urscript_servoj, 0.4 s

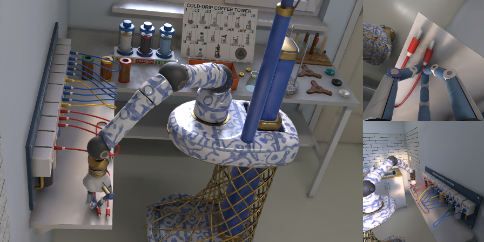R joints -48 61 -13 73 15 48 31, 499 365 13, 0 -1 -100, 100 -1 0, 2, tips 0 -12 144, 7 5 143, -4 6 142. Torso joints 562. Base. Camera 508 1518 1253, -17 -79 -59, -98 11 14
servoj([-0.8314, 1.0646, -0.2327, 1.2722, 0.2670, 0.8372, 0.5418])
rq_move(251)
set_thumb([0.000, -0.012, 0.144])
set_index([0.007, 0.005, 0.143])
set_middle([-0.004, 0.006, 0.142])
set_torso([0.562])
set_base([0.000, 0.000, 0.0000])

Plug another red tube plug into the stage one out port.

servoj([-0.8433, 1.0177, -0.2462, 1.2739, 0.2636, 0.8838, 0.5746])
rq_move(255)
set_thumb([0.000, 0.003, 0.136])
set_index([-0.009, -0.005, 0.132])
set_middle([0.007, -0.004, 0.132])
